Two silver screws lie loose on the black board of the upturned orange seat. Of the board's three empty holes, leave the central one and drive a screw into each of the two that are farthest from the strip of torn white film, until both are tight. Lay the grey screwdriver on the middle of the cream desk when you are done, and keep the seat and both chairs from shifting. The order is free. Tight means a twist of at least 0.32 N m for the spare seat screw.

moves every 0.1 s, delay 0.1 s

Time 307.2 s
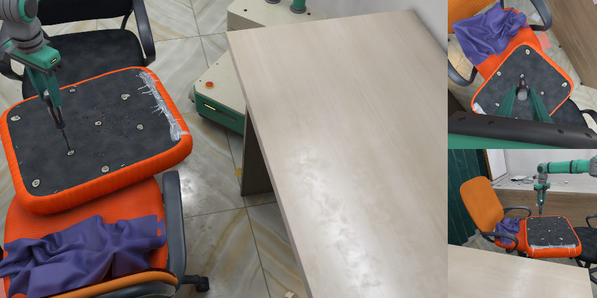C552 R393709451498600497414500550035e429625543

hold
R501506501500522500500
R501506501500540499500
R500506501500530499500
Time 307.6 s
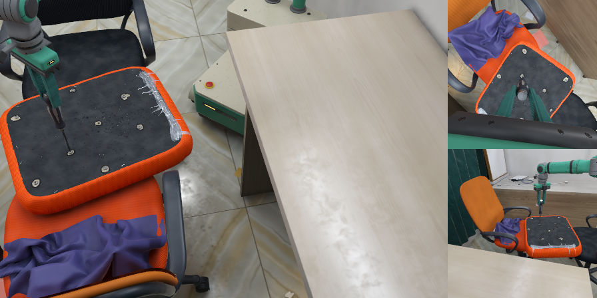C552 R393709451498600497432501573035e429626543

hold
hold
R500506501500501500500
hold
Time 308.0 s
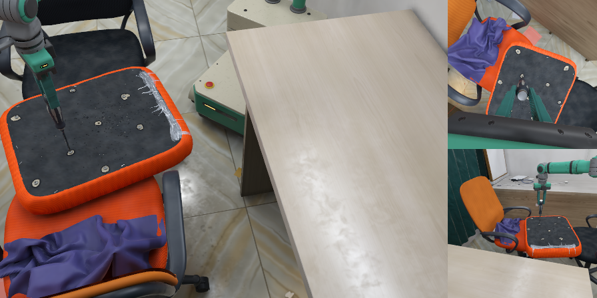C552 R393709451498600497439501579035e429626543

hold
R501506500500522499500
R501506500500540499500e503501497
R501506500500530499500
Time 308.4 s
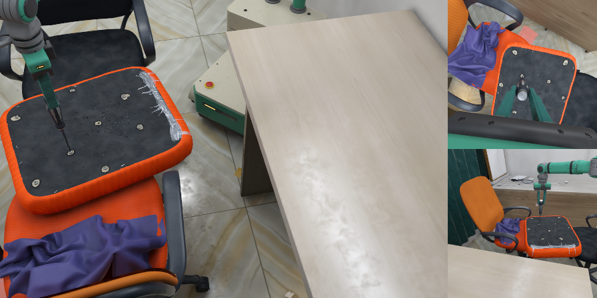C552 R393709451498600497457502590035e429626543

hold
hold
hold
R500506501500522499500
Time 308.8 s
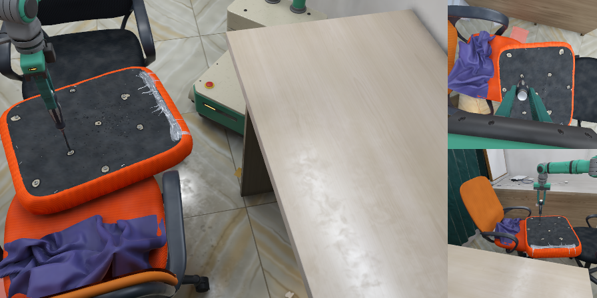C552 R393709450498600497473502596035e429626542

R500506501499540499500
R500506501500530499500
R500506501500512499500
hold
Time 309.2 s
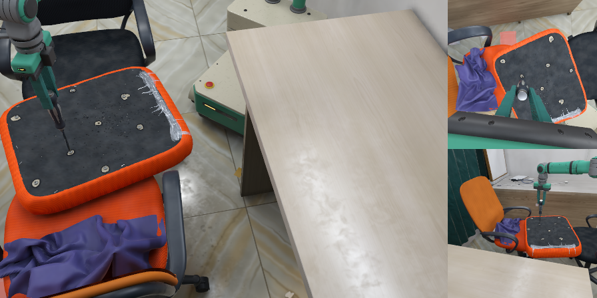C552 R393709450498600497509503600035e429626542

hold
R500506501500510500500
R501506500500516499500
R500506500500512499500
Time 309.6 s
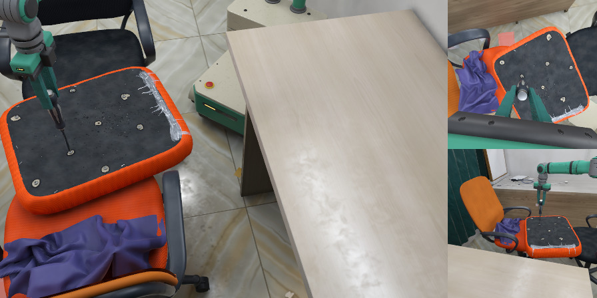C552 R393709450498600497520504598035e429627542

hold
R500506501
hold
R500506501500502500500
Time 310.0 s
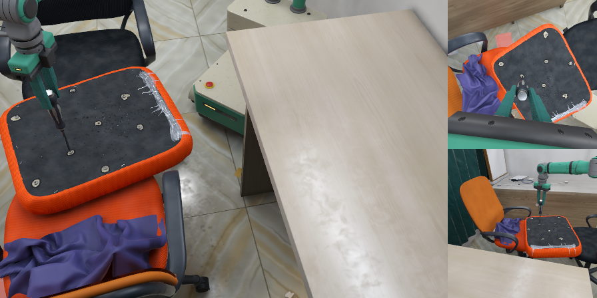C552 R393709450498600497522503597035e429627542

R500504501500498500500
R500501501500494500500e499497500
R500498501500496500500
R500493501
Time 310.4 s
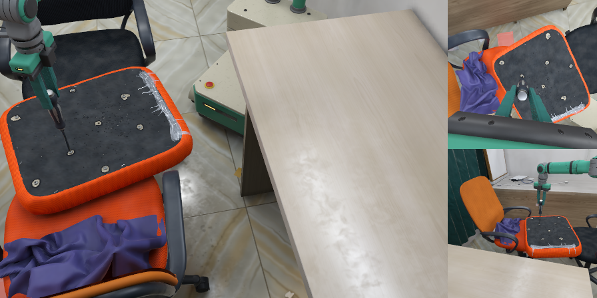C552 R393709450498600497516504599035e429626543

R502481500501500500500
R508470498501499500500
R520464497500498500500
R532461497500497500500e490479510
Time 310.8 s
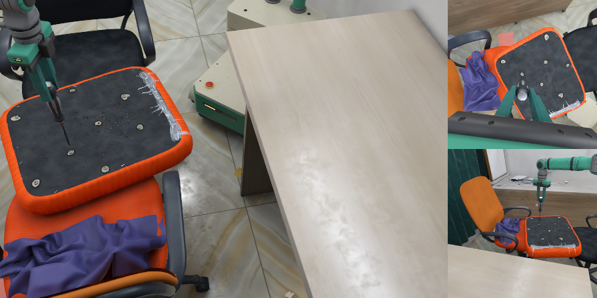C552 R396700450498600497515503599035e427622544

R543461496500495500500e492478507
R552462495501494500500e496480503
R555463495501495500500e500481499
R556463494500495500500e504481495
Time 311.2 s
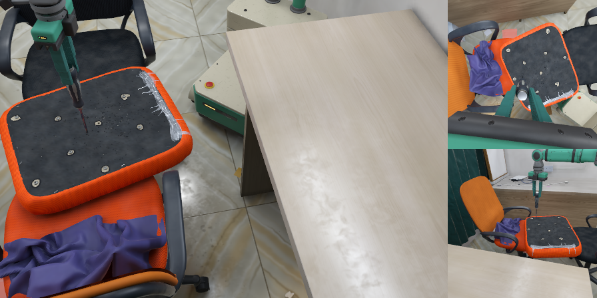C552 R418681448497600497507503600035e424612547

R557463494500494499500e507481492
R557463494501494499500e510481488
R558468494501494500500e513483485
R560475494500494500500e515486484
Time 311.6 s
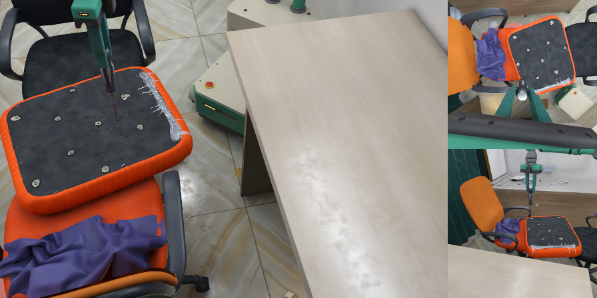C552 R443666446497600497498502600035e428604542

R562484493500494500500e517491482
R564492493501493500500e520495479
R566497493501493500500e523498477
R565499493500494500500e525499477
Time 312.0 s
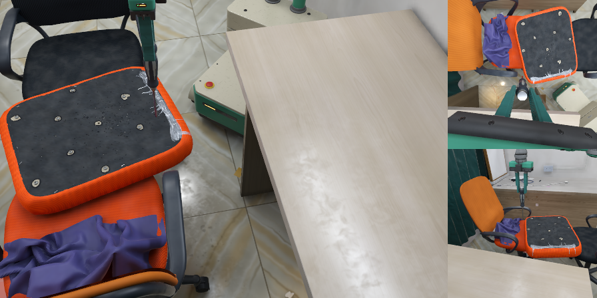C552 R471662443496600498488502599035e437601533

R566500493500494500500e528499476
R566499493500493500500e531499475
R566499493500493500500e534499475
R566500493500493500500e537499475
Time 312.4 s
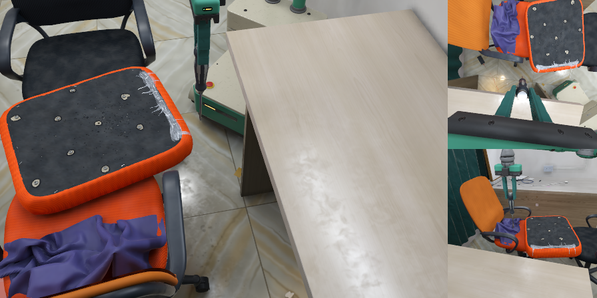C552 R500662440496600498479502598035e450600523

R566500493500493500500e541499476
R566499493500493500500e544499477
R566499493500493500500e547499478
R566500493500494500500e549500480
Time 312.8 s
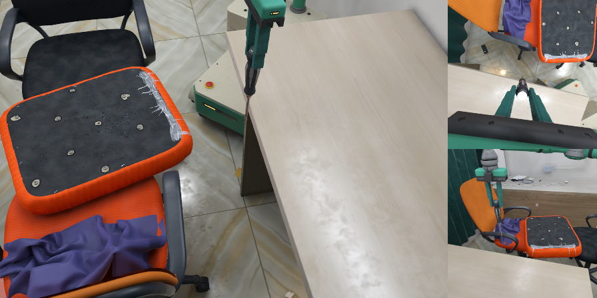C552 R529662437496600498468501595035e470600513

R564501493500494500500e551500483
R561504493500493500500e551502486
R556510494500494500500e548505489
R551517495499495500500e545509492
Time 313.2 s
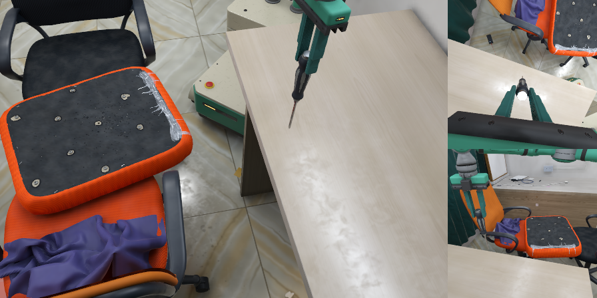C552 R555664434496600498460500592035e493601506

R546521495499495500500e542511494
R541524496500496500500e539513496
R531525497500497500500e531513498
R522523497499498500500
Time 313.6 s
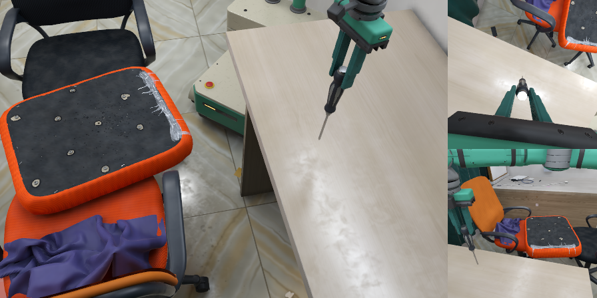C552 R573674433495600498454499589035e510606504

R511518498
R504514500
R500508500
R500505500
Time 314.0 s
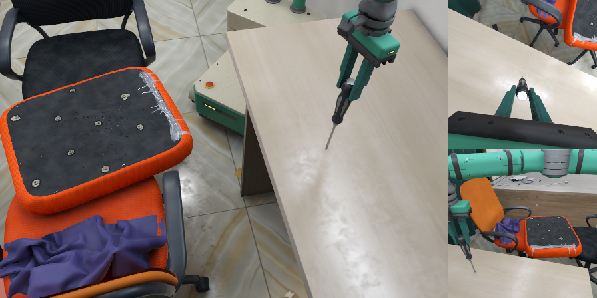C552 R576681432495600497454500589035e512610504

hold
hold
R506502503498499503508
R513502507497499507500
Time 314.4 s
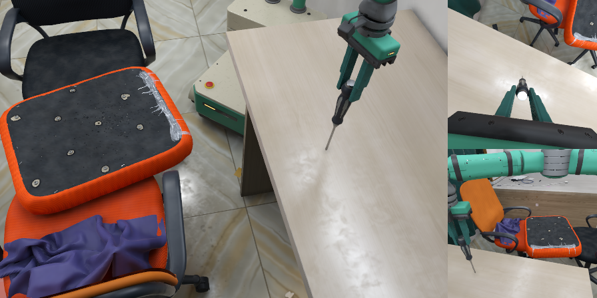C552 R577681433494600496453500588035e514610504

R522504512494500511500
R526507515493500513500
R532511517493500514508e543498505
R534514518494500512500e547502508
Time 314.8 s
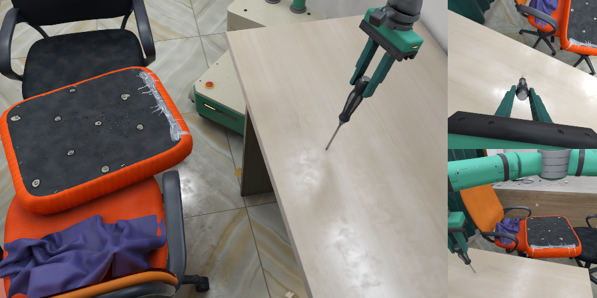C552 R586683438479597488453500588036e523609505

R536519519496500508500e543509509
R535523519e536514509
R534528518501500499500e527517508
R532531517502500495500e520519507
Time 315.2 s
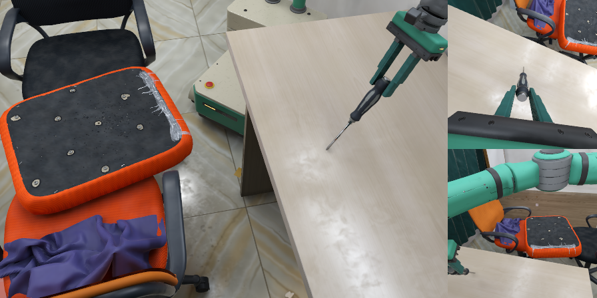C552 R603693447470594484453500588036e544614510

R530534515503500493500e513520506
R528537515504500492500e510522505
R524540513504500491500e507524505
R521542511504500491508e505525505
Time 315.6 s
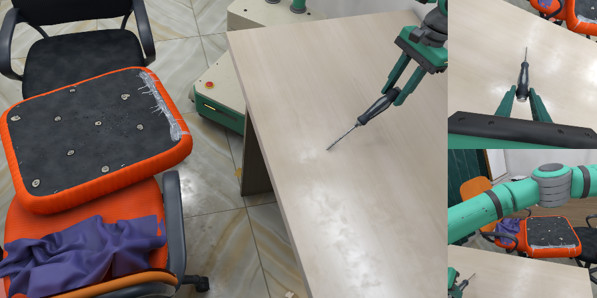C552 R616710453480597490453500588036e550624512

R516540508504500492500e503524505
R512537506503500493500e503522505
R508531504502500494500
R505524502502500496500
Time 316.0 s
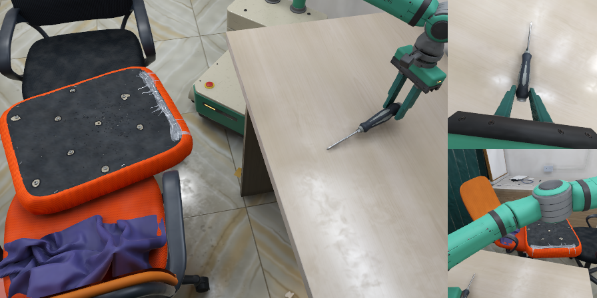C552 R621725456489599494453500588036e551632514

R502517501
R501512501501500499516
R500505500500500499500
hold
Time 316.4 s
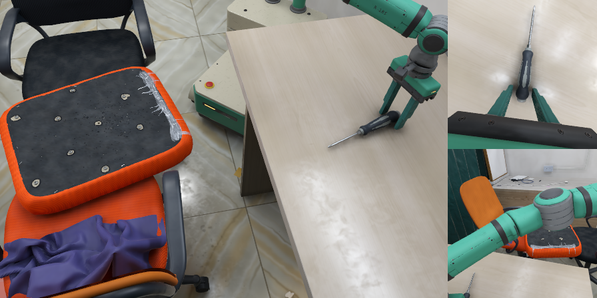C552 R622732457492600496453499588052e553637516

hold
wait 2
R500494500
R500487500500500500504
R499477501
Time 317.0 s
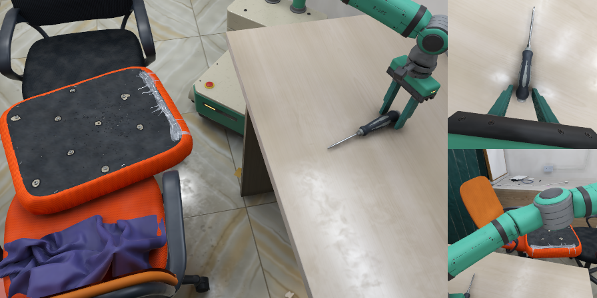C552 R622730457492600496453500588052e551636515

R498469504500500500513
R495461508e479477488
R493456512501500500516e475474487
R492457515e475476489
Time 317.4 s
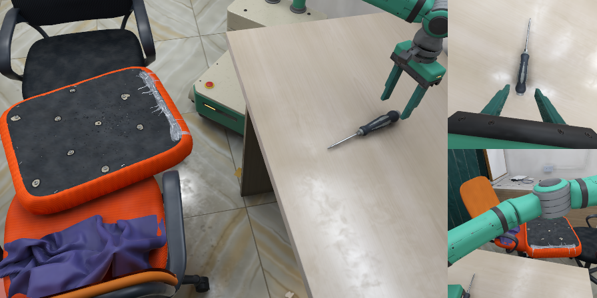C552 R620715459492600495453501588082e542627510

R492461516501500500505e477480491
R493470513e484485494
R495481508
R498491505
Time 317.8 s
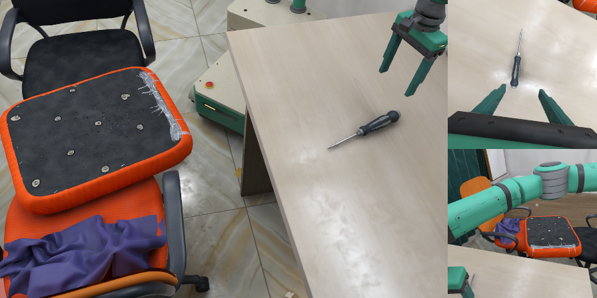C552 R617700465493600495453501588089e534620507

hold
hold
hold
hold
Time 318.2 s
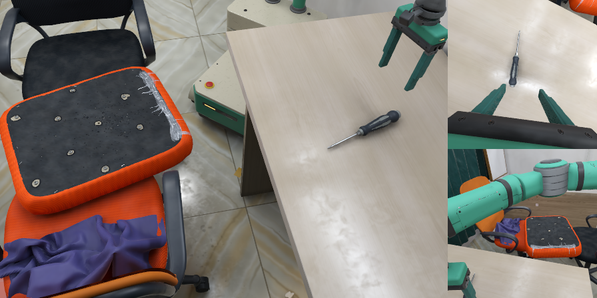C552 R617699466492600496453500588089e534620507

hold
hold
hold
hold
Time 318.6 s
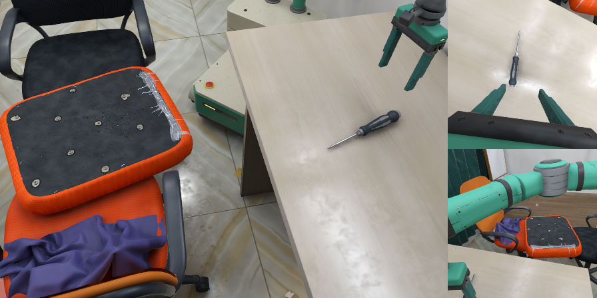C552 R617699466492600496453500588089e534620507

hold
hold
hold
hold
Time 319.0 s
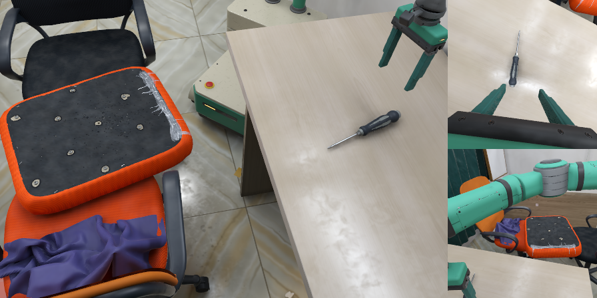C552 R617699466492600496453500588089e534620507

done
